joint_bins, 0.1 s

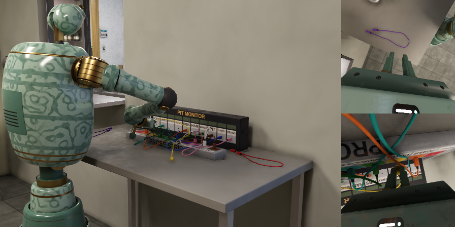R joints 76 26 -107 105 20 -76 -60, 551 -42 884, 83 23 -50, -26 97 0, 11. L joints 81 88 -59 120 145 -110 -7, 370 368 1084, 7 -29 -96, -97 -24 0, 23. Torso joints 331. Base. Camera -766 -1448 1311, 71 69 -18, 70 -72 0

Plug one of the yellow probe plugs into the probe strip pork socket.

127 127 128 126 127 129 128 0 128 127 128 127 128 128 128 53 128 128 128 128
